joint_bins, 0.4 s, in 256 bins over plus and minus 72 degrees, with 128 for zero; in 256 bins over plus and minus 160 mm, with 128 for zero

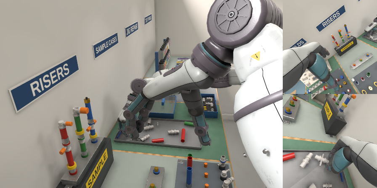R joints 98 26 -72 57 91 -63 -40, 926 -112 39, -2 -6 -100, 44 89 -6, 13, tips 21 35 153, 23 81 155, 9 55 93. L joints 89 70 -20 119 78 -106 35, 584 418 445, 0 0 -100, -100 0 0, 119, tips 22 14 152, 30 -130 154, 6 -130 154. Torso joints 458. Base. Camera 494 798 714, 33 -85 -41, -94 -33 -6

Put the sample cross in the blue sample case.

126 127 128 127 128 128 126 28 128 128 128 128 128 128 128 128 128 128 128 128 128 128 128 128 255 128 128 128 128 128 128 128 128 128 128 128 128 128
